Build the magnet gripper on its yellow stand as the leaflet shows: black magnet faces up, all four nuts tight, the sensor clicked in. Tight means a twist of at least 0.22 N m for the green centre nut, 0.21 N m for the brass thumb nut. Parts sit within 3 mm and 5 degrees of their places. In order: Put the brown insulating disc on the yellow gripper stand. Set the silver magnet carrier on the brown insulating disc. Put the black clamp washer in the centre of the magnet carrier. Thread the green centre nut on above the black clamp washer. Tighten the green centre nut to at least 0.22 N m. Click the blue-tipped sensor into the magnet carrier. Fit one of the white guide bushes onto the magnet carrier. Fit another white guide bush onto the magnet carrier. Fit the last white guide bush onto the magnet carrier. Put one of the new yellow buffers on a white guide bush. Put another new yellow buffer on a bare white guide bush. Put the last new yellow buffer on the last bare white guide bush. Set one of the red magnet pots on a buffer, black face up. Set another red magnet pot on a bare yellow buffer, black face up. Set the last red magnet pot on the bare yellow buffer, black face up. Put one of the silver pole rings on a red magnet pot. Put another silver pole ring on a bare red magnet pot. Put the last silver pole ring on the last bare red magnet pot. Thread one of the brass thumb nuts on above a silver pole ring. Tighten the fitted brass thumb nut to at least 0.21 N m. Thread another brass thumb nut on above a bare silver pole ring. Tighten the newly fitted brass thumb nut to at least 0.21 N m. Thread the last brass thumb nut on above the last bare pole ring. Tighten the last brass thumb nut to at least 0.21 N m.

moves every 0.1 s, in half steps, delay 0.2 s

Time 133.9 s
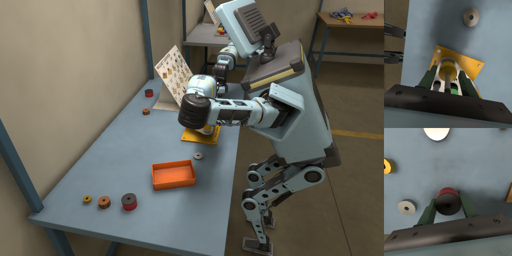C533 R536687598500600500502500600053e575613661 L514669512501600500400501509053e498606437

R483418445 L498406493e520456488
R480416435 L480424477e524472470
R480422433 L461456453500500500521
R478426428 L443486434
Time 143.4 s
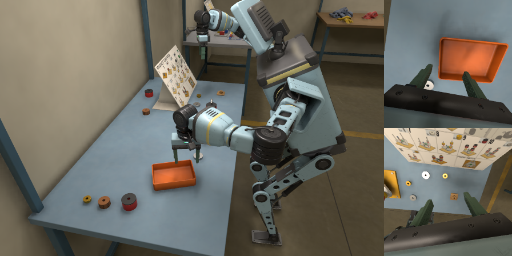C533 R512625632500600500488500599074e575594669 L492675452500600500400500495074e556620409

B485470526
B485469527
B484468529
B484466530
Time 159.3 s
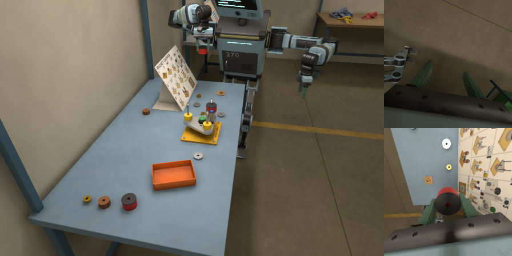C533 R514620645500600500400500505053e474587706 L661677602500600500488500401074e714621657

B500534475
B500536474
B500538473
B500538472
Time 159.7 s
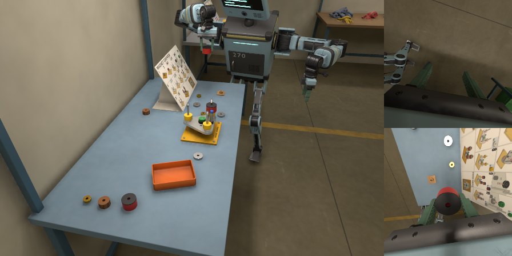C533 R521620646500600500401500513053e485587710 L664677592500600500480500402074e720621644

B500538472
B500537473
B500536474
B500534475
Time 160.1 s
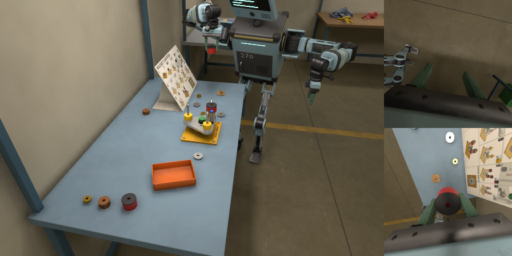C533 R528620646500600500402500521053e497587713 L666677581500600501472500404074e727621628

B500532476
B500530478
B499526481
B499523484
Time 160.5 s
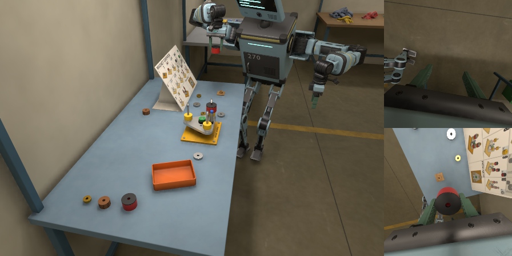C533 R534620647500600500404500528053e509587716 L667677571500600501465500406074e731621613

B500519486
B500515489
B500511492
B500506495
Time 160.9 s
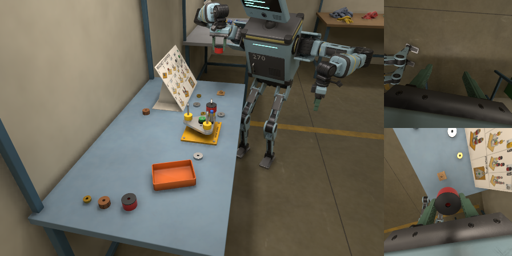C533 R538620647500600500405500532053e515587717 L667677565500600501461500408074e733621605

hold
B500501499
R499498502 B501502499
B502504497
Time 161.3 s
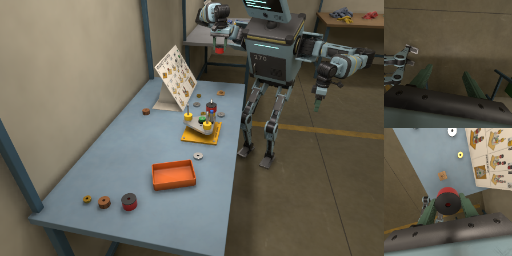C533 R538620647500600500406500533053e517587717 L667677564500600500460500408074e733621603

B503506496
B504507495
B504508494
B505510492
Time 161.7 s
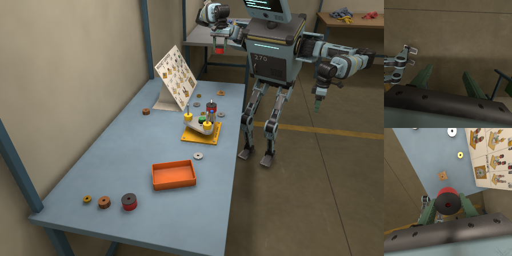C533 R539620646500600500406500534053e518587716 L666677562500600500459500409074e733621600

B506511491
B507513490
B507514490
B508515489
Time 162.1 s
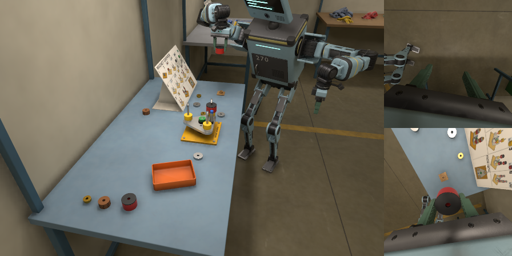C533 R539620644500600500407500537053e520587715 L664677557500600500457500410074e732621593

B509516487
B510518486
B510519485
B511521484
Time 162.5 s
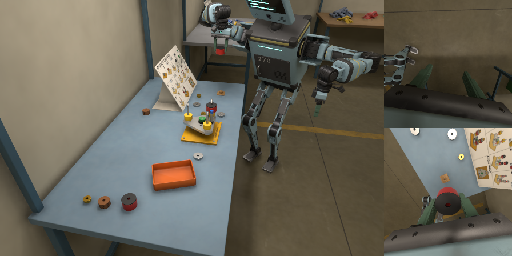C533 R540620641500600500408500540053e523587712 L661677549500600500454500411074e731621582

B512522483
B513523483
B513524481
B513525480
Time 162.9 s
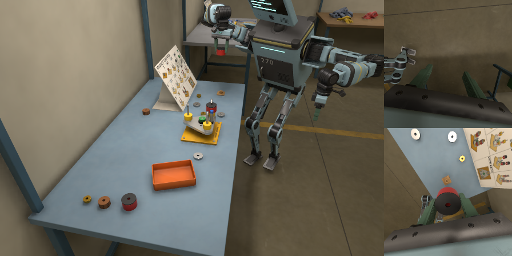C533 R540620636500600500411500545053e527587709 L657677538500600500449500414074e728621569

B514526480
B515527479
B516528478
B516529477
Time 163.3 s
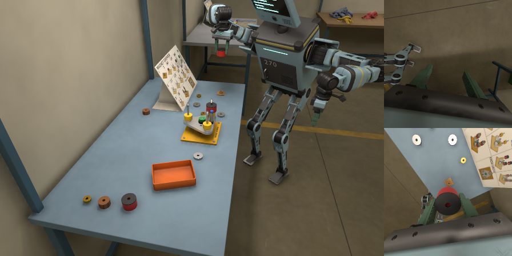C533 R540620631500600500414500550053e532587704 L651677526500600500444500417074e723621552

B517531476
B518532475
B518532475
B518533475
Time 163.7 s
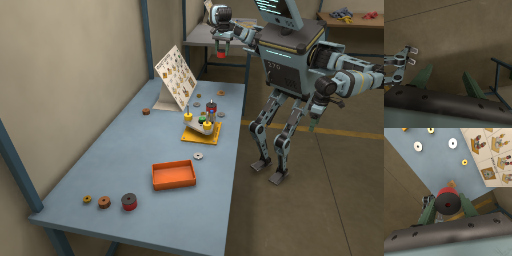C533 R540620625500600500417500556053e537587699 L643677513500600500438500421074e717621533

B519534474
B519535473
B520535472
B520536472
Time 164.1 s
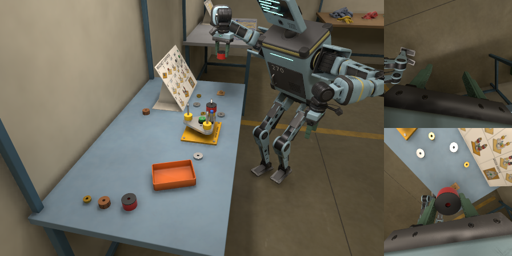C533 R540620620500600500421500562053e541587694 L634677500500600500433500426074e711621518

B520537471
B521537471
B522538470
B522539470
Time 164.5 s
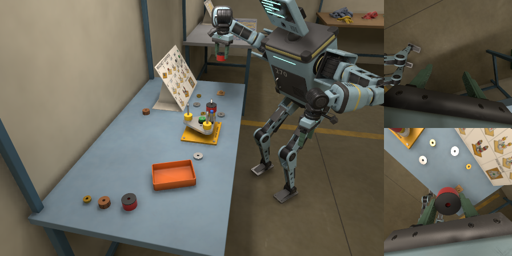C533 R538620613500600500427500569053e546587687 L622677485500600500427500432074e700621497

B521539470
B522539469
B522539469
B522540469
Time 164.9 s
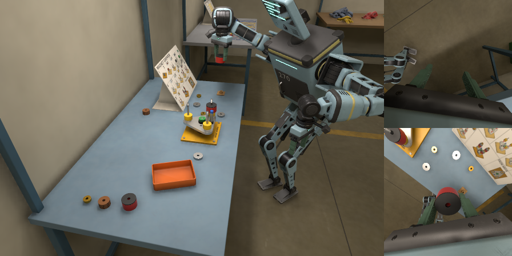C533 R536620604500600500435500576053e552587676 L607677469500600500420500440074e683621470

B522540469
B523540468
B523540468
B523541469
